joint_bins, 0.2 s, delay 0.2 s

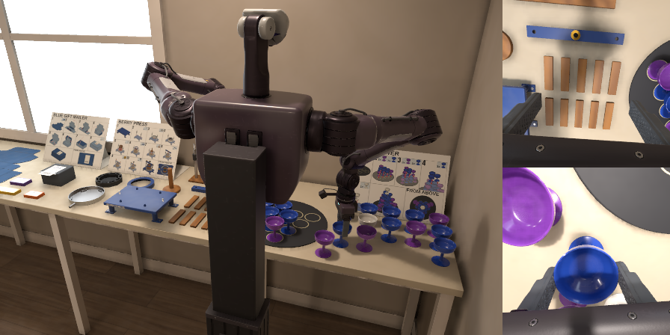R joints 87 50 -127 107 -52 -13 -147, 385 -241 74, 0 0 -100, 94 34 0, 71. L joints 115 49 -131 86 -70 18 123, 531 354 266, 0 0 -100, 0 -100 0, 110. Torso joints 916. Base. Camera -888 -314 877, 86 30 -41, 33 -94 -1

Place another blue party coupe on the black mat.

135 131 131 134 120 130 132 147 128 128 128 128 128 128 128 255 128 128 128 128
